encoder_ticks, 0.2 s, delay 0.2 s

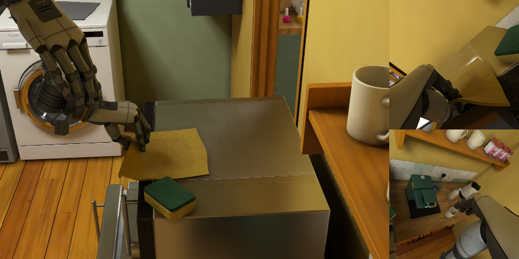R joints 110 13 -83 100 -106 96 -95, 436 43 327, 0 0 -100, 100 0 0, 96, tips 15 -12 123, 21 106 124, 4 106 125, -13 107 122, -28 104 102. L joints -26 32 -25 134 -47 -91 80, 304 286 36, 23 34 -91, -64 -65 -40, 2, tips 15 -33 124, 21 -50 125, 4 -50 125, -12 -47 122, -27 -49 109. Torso joints 927. Camera 1088 -380 700, -58 63 -52, 74 67 -2
3301,2200,1105,3185,845,3137,965,96,15,-12,123,21,106,124,4,106,125,-13,107,122,-28,104,102,1750,2410,1769,3568,1518,1018,2960,2,15,-33,124,21,-50,125,4,-50,125,-12,-47,122,-27,-49,109,927

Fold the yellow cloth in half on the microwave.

3301,2201,1105,3186,845,3137,966,96,15,-12,123,21,106,124,4,106,125,-13,107,122,-28,104,102,1806,2412,1893,3628,1780,943,2831,0,16,-40,122,20,-44,124,4,-48,124,-12,-46,121,-27,-49,109,927
